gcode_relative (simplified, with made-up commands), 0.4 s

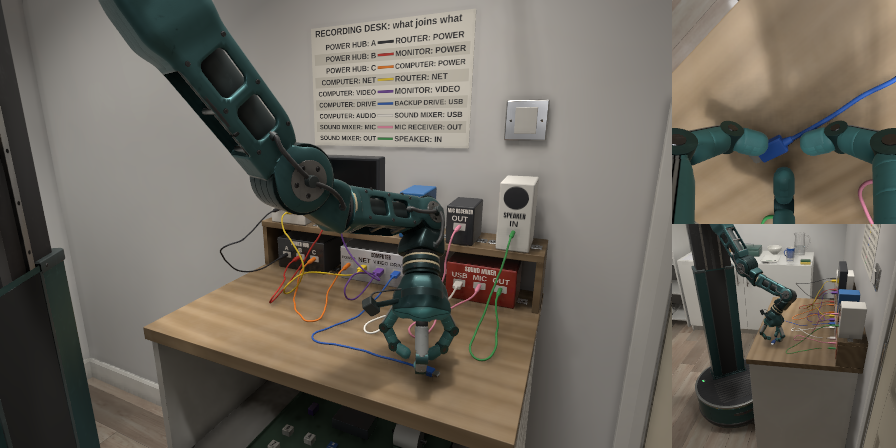R 443 153 15, -1 -1 -100, 21 98 -1, 31, tips 0 -24 137, 21 12 137, -20 12 137. Base. Camera 261 -478 430, 8 96 -26, 100 -8 -2

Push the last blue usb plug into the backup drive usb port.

G91 G1 X0.0 Y0.1 Z-12.0 A0.0 B0.0 C0.0 S30.6
